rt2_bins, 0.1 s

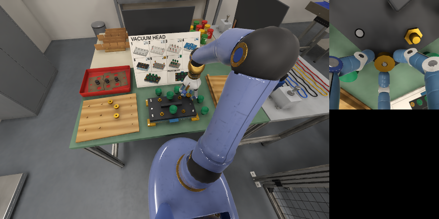R 453 -71 61, 1 0 -100, 94 33 1, 32, tips 0 -24 146, 21 12 147, -21 12 147. Base. Head -9 57. Camera 9 141 636, 53 -8 -84, -15 -99 0

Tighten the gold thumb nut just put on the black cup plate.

0 128 128 128 128 128 128 213 128 129 129 126 127 128 130 127 128 128 128 128 128 128
